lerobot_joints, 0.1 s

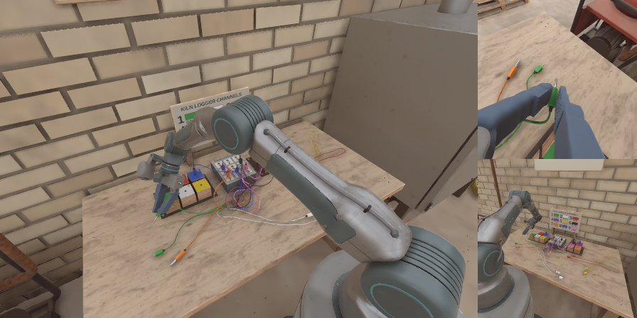R joints -14 64 65 42 68 57, 640 314 106, -29 57 -77, 90 43 -2, 11. Torso joints 283. Base. Camera 45 324 760, 66 -40 -64, -54 -84 -3
{"j1.pos": -14.3, "j2.pos": 63.5, "j3.pos": 65.2, "j4.pos": 42.3, "j5.pos": 67.8, "j6.pos": 56.6, "grip.pos": 12, "t1.pos": 282.5, "forward.pos": 0.0, "left.pos": 0.0, "turn_left.pos": 0.0}

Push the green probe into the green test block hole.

{"j1.pos": -17.2, "j2.pos": 63.4, "j3.pos": 58.4, "j4.pos": 27.6, "j5.pos": 70.5, "j6.pos": 69.4, "grip.pos": 0, "t1.pos": 282.5, "forward.pos": 0.0, "left.pos": 0.0, "turn_left.pos": 0.0}
